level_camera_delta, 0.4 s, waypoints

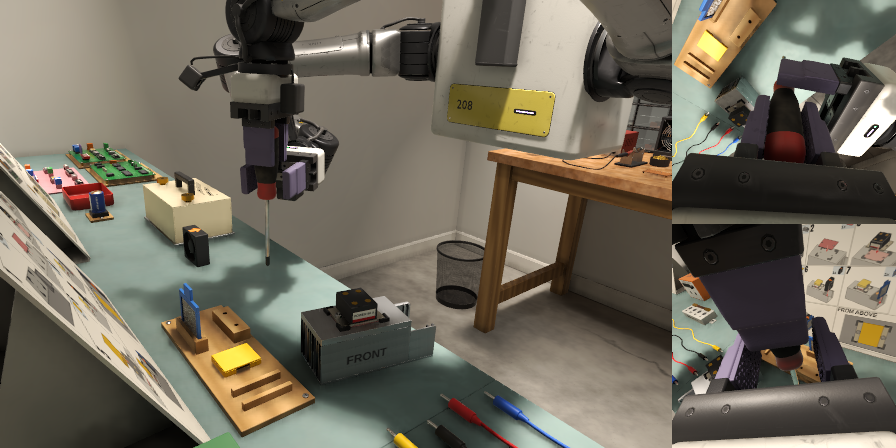R -88 168 641, -31 5 -95, -95 0 31, 52. L -90 130 640, -1 100 0, 31 1 95, 29. Camera 368, 1 34 94, 100 -3 0

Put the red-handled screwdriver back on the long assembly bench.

R500500500500500500494 L500500500499501500471
